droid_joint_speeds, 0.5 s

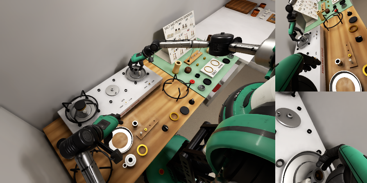R joints 65 21 -79 50 82 -39 -17, 635 -88 120, 2 1 -100, 77 64 2, 33, tips 15 24 124, 24 71 125, 6 72 125, -10 40 65, -21 39 60. L joints -10 53 18 115 89 -88 -54, 347 324 243, 0 0 -100, -35 94 0, 96, tips 15 12 123, 21 -106 124, 4 -106 125, -13 -107 122, -28 -104 102. Torso joints 414. Base. Camera 157 390 790, 40 -43 -81, -70 -71 2

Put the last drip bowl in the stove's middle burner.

[0.02, 0.31, -0.19, 1.02, -0.94, 0.09, 1.32, 0.78, 0.001, 0.018, -0.004, -0.002, -0.010, -0.002, 0.000, -0.012, -0.003, 0.000, 0.000, -0.003, -0.001, 0.000, -0.002, 0.01, 0.00, -0.01, -0.01, 0.00, 0.00, 0.00, 0.00, 0.000, 0.000, 0.000, 0.000, 0.000, 0.000, 0.000, 0.000, 0.000, 0.000, 0.000, 0.000, 0.000, 0.000, 0.000, 0.000, 0.000, 0.000, 0.000]
